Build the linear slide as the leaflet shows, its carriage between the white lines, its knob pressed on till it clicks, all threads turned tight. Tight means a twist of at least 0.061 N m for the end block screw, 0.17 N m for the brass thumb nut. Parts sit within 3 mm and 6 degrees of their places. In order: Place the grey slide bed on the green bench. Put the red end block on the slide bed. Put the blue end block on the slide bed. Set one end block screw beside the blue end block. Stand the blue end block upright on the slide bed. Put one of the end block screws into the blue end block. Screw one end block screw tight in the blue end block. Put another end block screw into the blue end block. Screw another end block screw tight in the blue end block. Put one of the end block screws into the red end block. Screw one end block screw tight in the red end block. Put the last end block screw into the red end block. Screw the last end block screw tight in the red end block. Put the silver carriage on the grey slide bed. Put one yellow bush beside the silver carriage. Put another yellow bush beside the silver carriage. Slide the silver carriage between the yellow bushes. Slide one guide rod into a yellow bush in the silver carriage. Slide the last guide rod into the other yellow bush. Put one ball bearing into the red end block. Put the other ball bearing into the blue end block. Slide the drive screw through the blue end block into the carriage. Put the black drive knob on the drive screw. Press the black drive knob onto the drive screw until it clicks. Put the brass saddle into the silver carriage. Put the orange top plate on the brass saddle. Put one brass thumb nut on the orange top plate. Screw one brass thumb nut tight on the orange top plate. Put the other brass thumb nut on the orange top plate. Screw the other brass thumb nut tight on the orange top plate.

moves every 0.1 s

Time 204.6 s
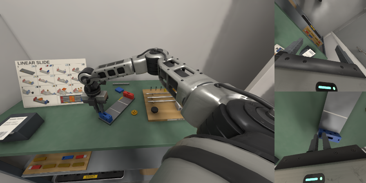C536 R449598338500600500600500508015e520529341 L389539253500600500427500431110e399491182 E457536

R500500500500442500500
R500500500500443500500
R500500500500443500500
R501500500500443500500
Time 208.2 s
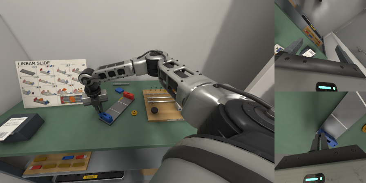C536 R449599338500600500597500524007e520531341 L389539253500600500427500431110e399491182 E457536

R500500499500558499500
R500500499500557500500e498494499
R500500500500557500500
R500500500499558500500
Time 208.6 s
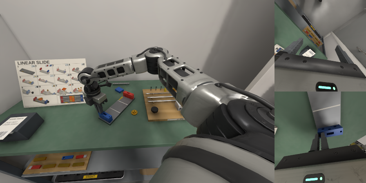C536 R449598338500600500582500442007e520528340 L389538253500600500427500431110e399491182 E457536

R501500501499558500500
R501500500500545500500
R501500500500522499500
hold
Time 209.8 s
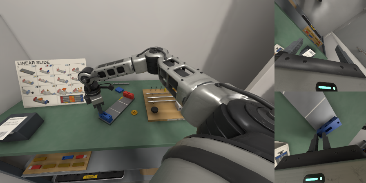C536 R449598338500600500564500423015e520528340 L389539253500600500427500431110e399491182 E457536

R500501500500444500500
R500500500500442501500
R500500500500441501500
R500500500500441500500e501499500
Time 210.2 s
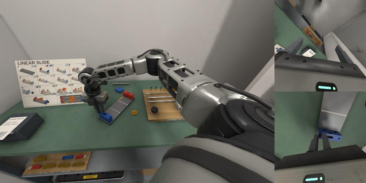C536 R449598338500600500600500500015e520530341 L389539253500600500427500431110e399491182 E457536

R500500500500442500500
R499500500500442501500
R500500500500441501500
R500500500500445500485
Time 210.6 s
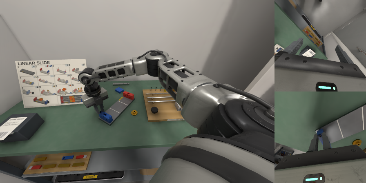C536 R449598338500600499564501577015e520530341 L389539253500600500427500431110e399491182 E457536

R500500500501466500500
R500500500500488500500
hold
R500500500500504500500
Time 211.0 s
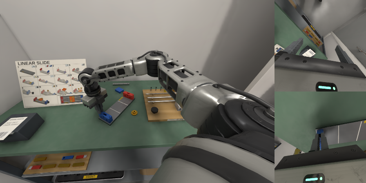C536 R449599338500600500548500588007e520531341 L389539253500600500427500431110e399491182 E457536

R500500500500525500500
R500500500500547500500e500497500
R500500500500557500500
R500500500500559500500
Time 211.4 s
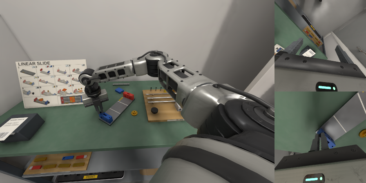C536 R449599338500600500593500537007e520531341 L389540253500600500427500432110e399491182 E457536

R500500500500559499500
R500500500500559499500e498495499
R500500500500559500500
R500500500500559500500
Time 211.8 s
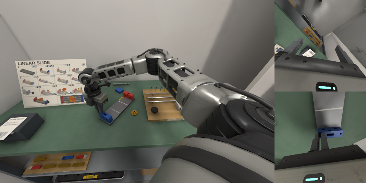C536 R449599338499600500588500452007e520529341 L389539253500600500427500431110e399491182 E457536

R500500500500559500500
R500500500500555499500
R500500500500534500500
R500500500500512500500
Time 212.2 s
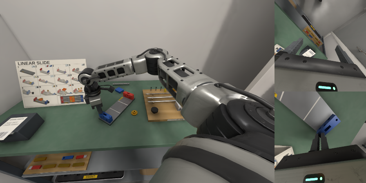C536 R449599338500600500542500409007e520529340 L389539253500600500427500431110e399491182 E457536

hold
hold
R500500500500501500510
R501500500500501500508
hold
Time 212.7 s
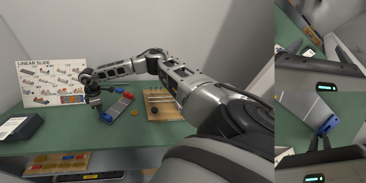C536 R449599338500600500541500409015e520529340 L389539253500600500427500431110e399491182 E457536

R500500500
hold
hold
R500495500
R502491502500500500513
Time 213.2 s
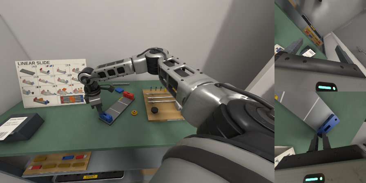C536 R449597338500600500541500409015e520528340 L389539253500600500427500431110e399491182 E457536

R513487510500503500500
R526486520499507500500
R535488528499510500500
R540493532500510500500e538495504
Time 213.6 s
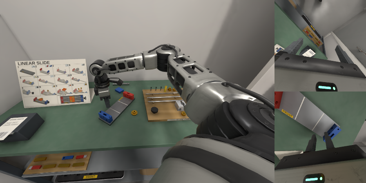C536 R461592348500600500531500405028e530526342 L389539253500600500427500431110e399491182 E457536

R542495534500511500500e538496502
R542496534500511500500e537498500
R542497534500511499500
R542498534500511499500
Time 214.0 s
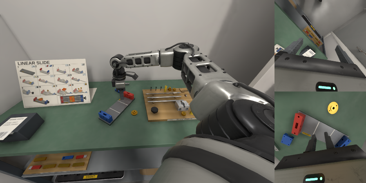C536 R480590363500600499514499401028e547525343 L389539253500600500427500431110e399491182 E457536

R543499534500511499500
R543499533500510500500
R542499533500510500500
R542499534501511500500
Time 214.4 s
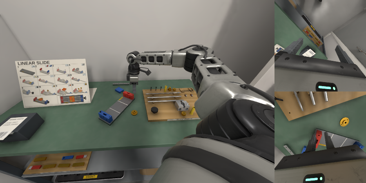C536 R499590378500600499498499400028e559527341 L389539253500600500427500431110e399491182 E457536

R542500534501511499500
R542500534500511499500
R542501534500511500500
R542502533500510500500
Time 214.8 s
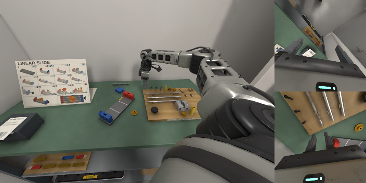C536 R517590393500600499482499402028e565528339 L389539253500600500427500431110e399491182 E457536

R538505530500510500500e500501500
R532507526501509499500e497501501
R518504516501505499500e497500500
R506501505
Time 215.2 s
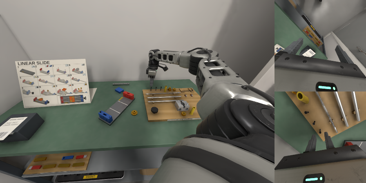C536 R528592401500600499472499404028e564529339 L389539253500600500427500431110e399491182 E457536

R500500500
hold
R500502500
R500510500
